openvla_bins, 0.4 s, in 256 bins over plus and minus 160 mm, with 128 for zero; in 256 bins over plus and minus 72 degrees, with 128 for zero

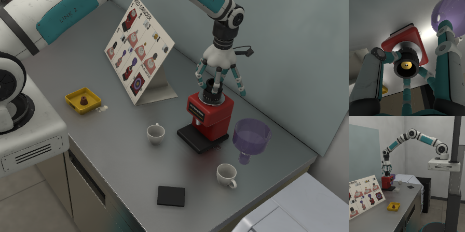R 133 -106 1251, -10 75 66, -65 45 -61, 52, tips 0 -33 147, 94 -31 143, 20 27 146, -20 28 147, -89 -29 145. Base. Camera 975, 9 -75 -66

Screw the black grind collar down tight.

128 128 128 132 98 101 102 128 121 128 139 125 120 131 132 128 125 132 128 115 124 120 128 128 128
